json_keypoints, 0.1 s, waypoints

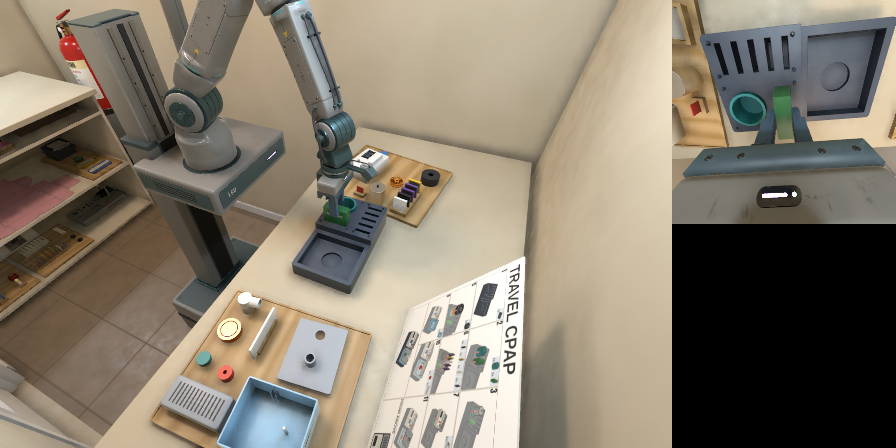R 468 -11 104, -1 0 -100, 1 -100 0, 22. Base. Camera 749 -572 679, -32 63 -71, 90 43 -2
{"arm": {"points": [468.7, -11.5, 223.9, 467.7, 9.7, 104.0, 468.2, -31.9, 103.9]}, "base": [0.0, 0.0, 0.000]}

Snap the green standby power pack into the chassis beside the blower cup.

{"arm": {"points": [467.1, -12.5, 202.2, 467.5, 4.5, 82.4, 467.7, -27.5, 82.1]}, "base": [-0.2, 0.0, -0.001]}
